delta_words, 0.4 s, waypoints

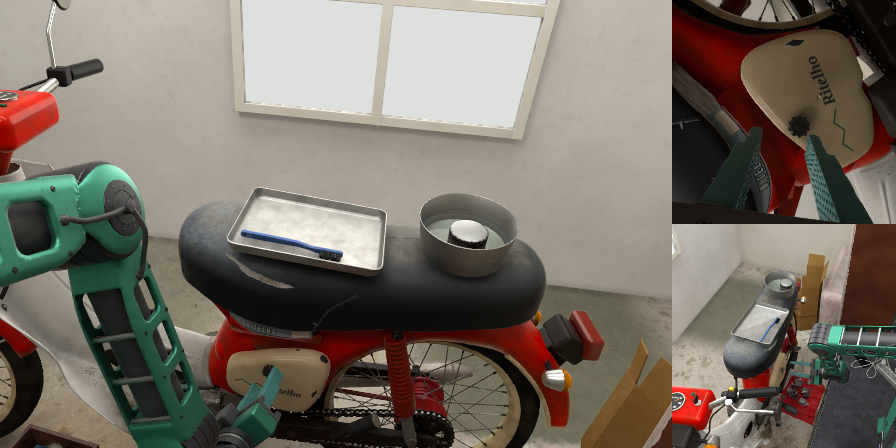R -88 740 618, 17 28 95, -69 72 -9, 46. Camera 1106, 3 53 85, 100 -6 0

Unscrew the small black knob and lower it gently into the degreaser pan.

R left 4 down 12 ccw 3 tipleft 7
